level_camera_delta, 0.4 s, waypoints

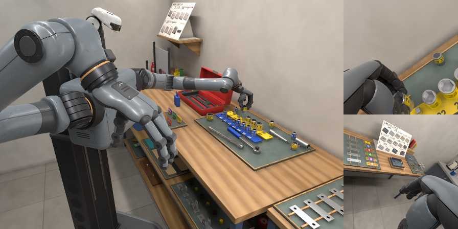R -62 254 399, 0 100 0, 94 0 -35, 96, tips 17 -13 122, 29 106 123, 6 107 125, -18 107 121. L 397 554 1259, 3 100 0, -89 3 -45, 18, tips 16 -30 123, 25 -63 125, 6 -66 124, -13 -41 58. Base. Camera 1453, -1 42 91, 100 2 0

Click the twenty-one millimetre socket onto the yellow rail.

R500500500 L497502495500500501485t509452471i498528487m500527486r500499499 B500500500
